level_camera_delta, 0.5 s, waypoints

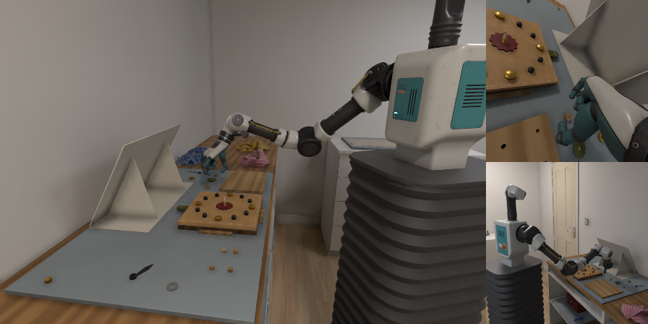R -112 352 1026, 0 100 -1, -80 0 -60, 31, tips 15 15 110, 16 78 109, 6 44 74, -10 40 66, -21 39 59. Base. Camera 434, 0 28 96, 100 0 0

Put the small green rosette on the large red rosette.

R475505595501554500496t501504500i501497499m500500498r500500497l501501498 B500500500
